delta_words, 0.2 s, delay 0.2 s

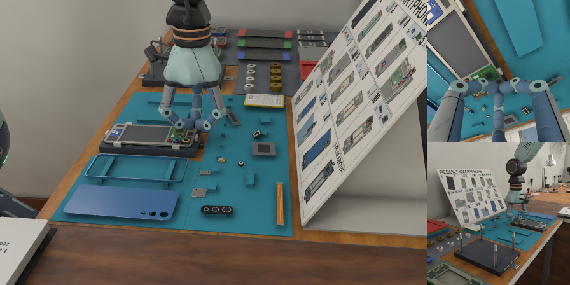R -35 375 754, 1 100 0, 91 -1 42, 4, tips 0 -10 133, 9 5 132, -9 5 133. Base. Camera 399, 0 47 88, 100 0 0

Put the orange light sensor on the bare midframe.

R left 6 down 3 away 4 cw 1 close 4t500502498i497498498m503498498 B500500500
